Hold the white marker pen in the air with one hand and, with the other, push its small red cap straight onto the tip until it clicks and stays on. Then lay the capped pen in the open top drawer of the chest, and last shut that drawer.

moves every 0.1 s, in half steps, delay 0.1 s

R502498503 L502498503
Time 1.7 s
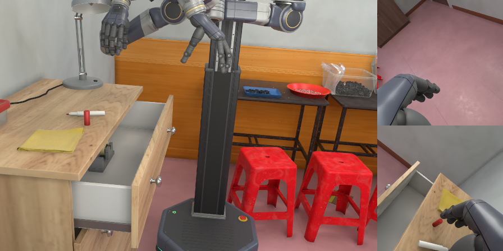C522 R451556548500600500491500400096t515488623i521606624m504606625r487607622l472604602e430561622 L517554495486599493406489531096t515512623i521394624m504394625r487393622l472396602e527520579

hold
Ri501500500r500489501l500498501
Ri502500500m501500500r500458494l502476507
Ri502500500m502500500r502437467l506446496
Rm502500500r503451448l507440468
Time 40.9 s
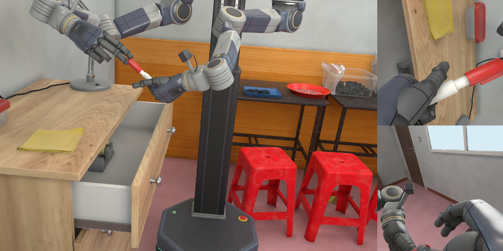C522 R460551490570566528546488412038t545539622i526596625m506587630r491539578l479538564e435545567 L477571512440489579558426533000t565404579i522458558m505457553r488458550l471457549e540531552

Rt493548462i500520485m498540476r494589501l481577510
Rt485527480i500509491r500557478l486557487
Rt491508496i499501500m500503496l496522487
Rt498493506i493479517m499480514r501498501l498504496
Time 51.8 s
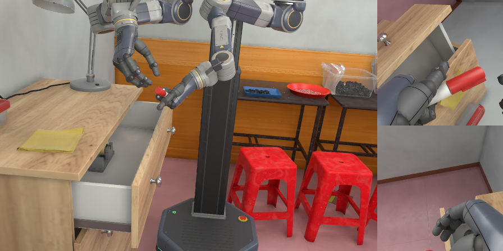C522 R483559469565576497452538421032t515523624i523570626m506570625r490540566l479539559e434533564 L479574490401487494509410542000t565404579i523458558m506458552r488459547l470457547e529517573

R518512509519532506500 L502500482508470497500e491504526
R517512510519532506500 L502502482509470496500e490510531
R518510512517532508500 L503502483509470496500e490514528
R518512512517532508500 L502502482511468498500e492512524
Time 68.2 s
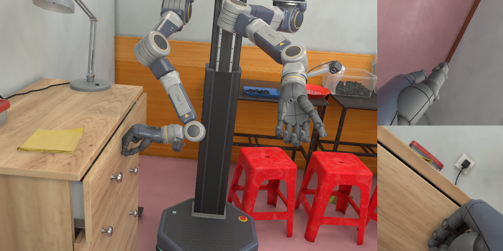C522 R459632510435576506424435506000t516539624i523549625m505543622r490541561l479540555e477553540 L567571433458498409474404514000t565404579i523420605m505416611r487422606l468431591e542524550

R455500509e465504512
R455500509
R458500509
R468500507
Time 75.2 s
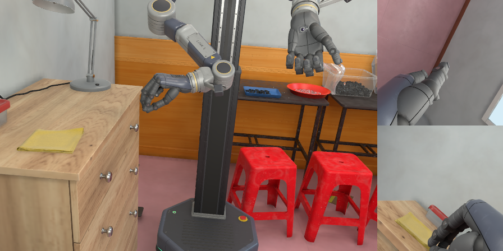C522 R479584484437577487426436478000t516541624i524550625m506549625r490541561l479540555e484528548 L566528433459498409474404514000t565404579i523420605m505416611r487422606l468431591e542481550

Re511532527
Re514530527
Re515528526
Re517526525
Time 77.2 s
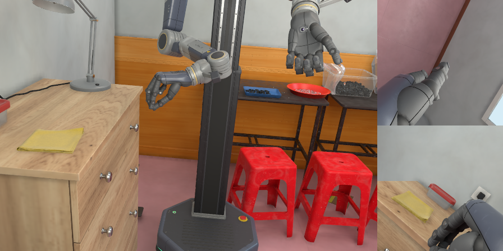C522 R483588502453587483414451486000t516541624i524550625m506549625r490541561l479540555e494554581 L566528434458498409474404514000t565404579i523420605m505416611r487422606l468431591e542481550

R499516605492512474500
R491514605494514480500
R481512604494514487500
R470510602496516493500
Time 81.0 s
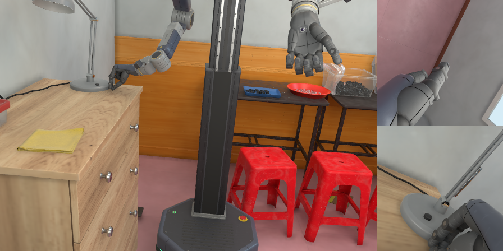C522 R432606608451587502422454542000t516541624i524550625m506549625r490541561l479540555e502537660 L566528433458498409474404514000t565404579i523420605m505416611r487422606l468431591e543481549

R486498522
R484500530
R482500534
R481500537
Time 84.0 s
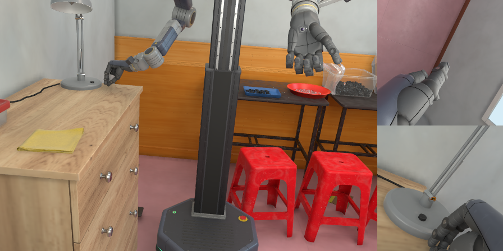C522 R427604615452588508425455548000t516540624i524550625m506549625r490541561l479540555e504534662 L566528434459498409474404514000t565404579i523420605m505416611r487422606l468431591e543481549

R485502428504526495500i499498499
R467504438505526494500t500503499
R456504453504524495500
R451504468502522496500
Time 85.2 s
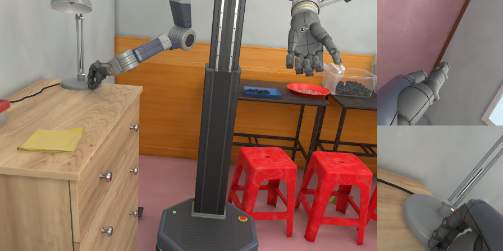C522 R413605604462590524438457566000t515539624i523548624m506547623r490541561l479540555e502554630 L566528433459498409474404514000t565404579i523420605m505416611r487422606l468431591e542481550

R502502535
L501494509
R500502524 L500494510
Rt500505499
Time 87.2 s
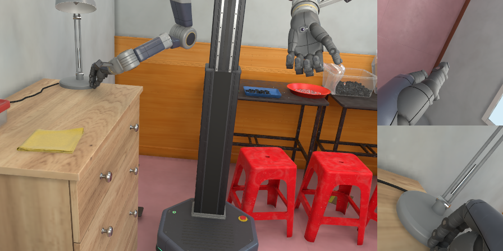C522 R414605608463589525439456566000t515540624i524549625m506549625r490541561l479540555e503553633 L566528433459498409474404514000t565404579i523420605m505416611r487422606l468431591e542481550

R539476469500498500500t500496500i500506501m500506501r500500501l500500501
R551472468499494498500t500484501i501517502m500513501r500500502l500499503
R565470471496488498500t499476501i500525501m500523501l500499504
R576466473495484496500t500481500i500516500m500518500r500500502l500499504
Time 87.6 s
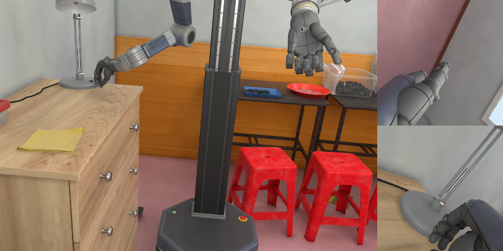C522 R423600601462590523436457564013t515531625i525561626m506558625r490541562l479540557e503552636 L566528433459498409474404514000t565404579i523420605m505416611r487422606l468431591e542481550

R582464475494480495500i499511499m500514500r500500502l500500502
R585464476494478495500r500500502e484474552
R585464476492478496500r500500502
R581466477492478496500
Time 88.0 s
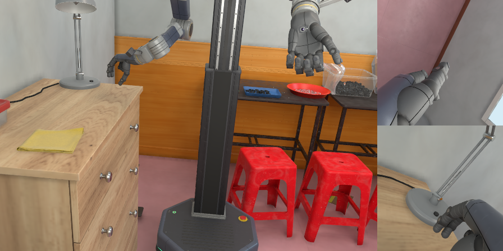C522 R441592595462592513426462555044t515517625i524576626m506576626r490541564l478539559e501547647 L566528434459498409474404514000t565404579i523420605m505416611r487422606l468431591e542481550

R567472481495482496500r500499501
R550480488498486497500
R528488495
hold
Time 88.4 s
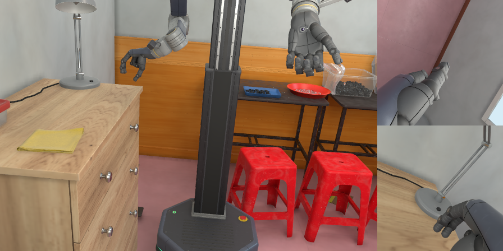C522 R454587590463593505419465547045t515517625i524576626m506577626r490540566l478539559e498543653 L566528433459498409474404514000t565404579i523420605m505416611r487422606l468431591e543481549

hold
hold
hold
hold
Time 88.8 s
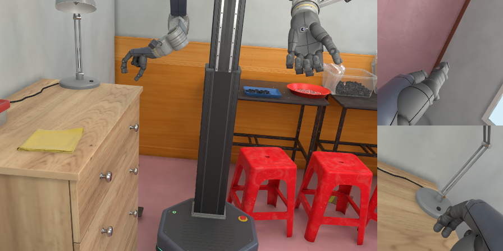C522 R454587590464593505419466547045t515517625i524576626m506577626r490540566l478539559e498543653 L566528433459498409474404514000t565404579i523420605m505416611r487422606l468431591e543481550

hold
hold
hold
hold
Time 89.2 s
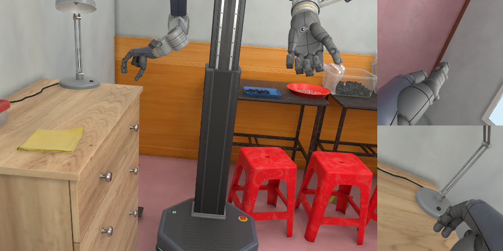C522 R454587590464593505419466547045t515517625i524576626m506577626r490540566l478539559e498543653 L566528433459498409474404514000t565404579i523420605m505416611r487422606l468431591e543481550

hold
hold
hold
hold
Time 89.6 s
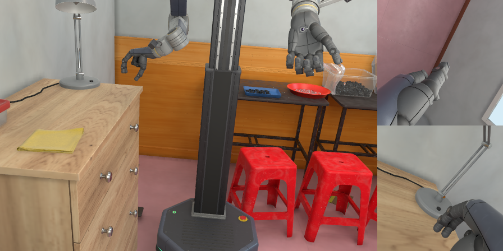C522 R454587590464593505419466547045t515517625i524576626m506577626r490540566l478539559e498543653 L566528433459498409474404514000t565404579i523420605m505416611r487422606l468431591e543481550

done
